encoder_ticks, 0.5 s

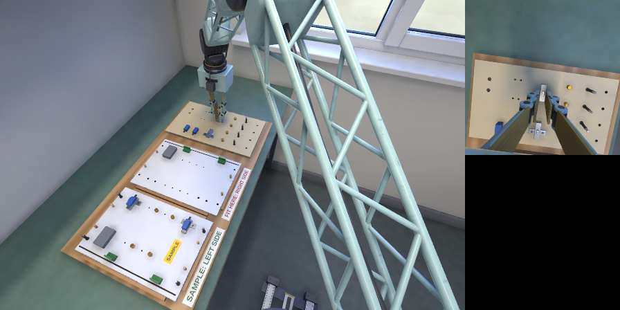R joints -39 57 75 0 49 39, 767 599 60, 0 0 -100, 0 -100 0, 15. Torso joints 126. Camera 51 239 750, 59 24 -78, 38 -93 0
1602,2691,2899,2045,2602,2495,15,126

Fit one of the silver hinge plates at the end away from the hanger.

1593,2640,2959,2045,2592,2505,0,126
